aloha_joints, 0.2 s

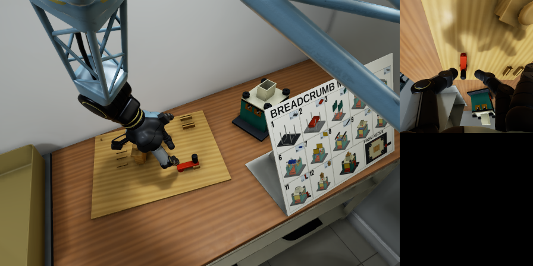R joints -42 50 -18 98 -5 45 45, 655 236 104, -3 -36 -93, 98 -21 4, 37, tips 0 -31 176, 30 124 158, 0 29 178, -30 125 157. Torso joints 628. Base. Camera 220 311 653, 62 -25 -74, -45 -89 -8
[-0.729, 0.876, -0.307, 1.714, -0.095, 0.789, 0.793, 0.24, 0.000, -0.031, 0.176, 0.030, 0.124, 0.158, 0.000, 0.029, 0.178, -0.030, 0.125, 0.157, 0.628, 0.000, 0.000, 0.000]

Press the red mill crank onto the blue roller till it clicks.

[-0.754, 0.894, -0.324, 1.729, -0.123, 0.787, 0.802, 0.25, 0.000, -0.031, 0.176, 0.030, 0.124, 0.158, 0.000, 0.029, 0.178, -0.030, 0.125, 0.157, 0.628, 0.000, 0.000, 0.000]
